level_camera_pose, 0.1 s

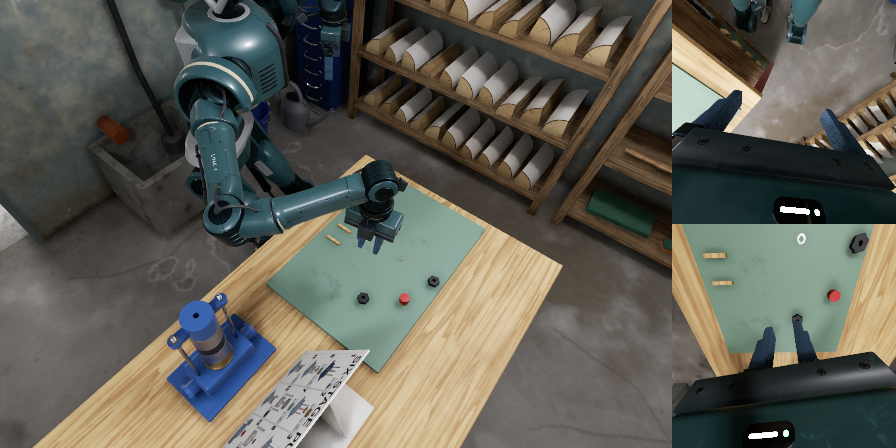R 92 769 530, -1 100 0, 89 1 -46, 26. L 6 665 1083, 0 100 0, 16 0 99, 110. Base. Camera 937, 2 79 61, 100 -2 0
R523692383499600500589501454026 L501666521500600500516500599110 B500500500

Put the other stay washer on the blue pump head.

R535699390500600500595500468026
